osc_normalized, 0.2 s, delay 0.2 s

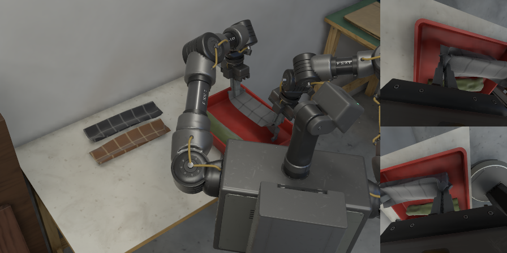R 485 15 111, 14 14 -98, -68 -70 -20, 4. L 637 172 93, -13 -14 -98, -69 -70 19, 6. Base. Camera -746 169 1212, 72 9 -69, 15 -99 3

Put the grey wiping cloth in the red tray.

[-0.045, 0.050, -0.027, 0.002, 0.000, -0.049, 0.90, 0.000, -0.001, -0.024, 0.000, 0.004, -0.042, 0.89, 0.000, 0.000, 0.000]
